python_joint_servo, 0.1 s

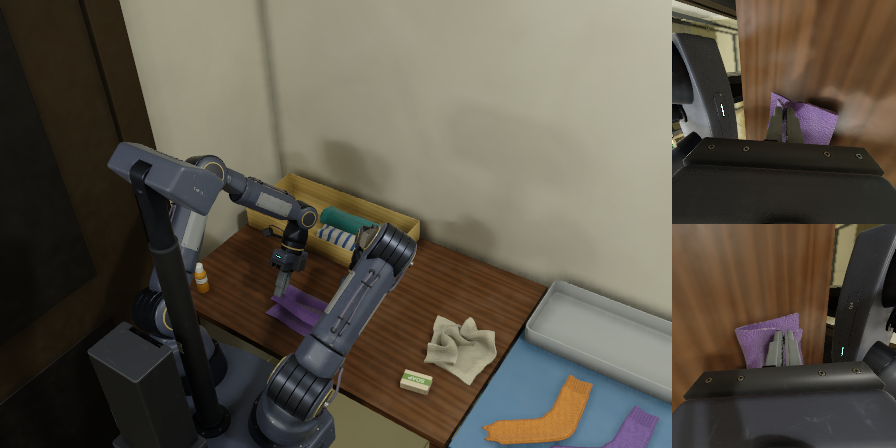R joints -4 54 16 86 -18 81 -56, 398 -81 45, -56 0 -83, -83 1 56, 3. L joints -3 49 7 90 -16 79 -65, 393 136 45, -56 0 -83, 83 0 -56, 4. Torso joints 493. Base. Camera -607 -828 1376, 62 47 -63, 57 -82 -5
right.servo_j([-0.069, 0.950, 0.271, 1.498, -0.321, 1.414, -0.984])
right.gripper.move(0.003)
left.servo_j([-0.061, 0.862, 0.117, 1.570, -0.287, 1.382, -1.141])
left.gripper.move(0.004)
torso.move(0.493)
base.move(0.000, 0.000, 0.000)

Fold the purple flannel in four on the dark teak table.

right.servo_j([-0.065, 0.957, 0.269, 1.513, -0.321, 1.399, -0.980])
right.gripper.move(0.000)
left.servo_j([-0.056, 0.870, 0.115, 1.586, -0.287, 1.372, -1.140])
left.gripper.move(0.003)
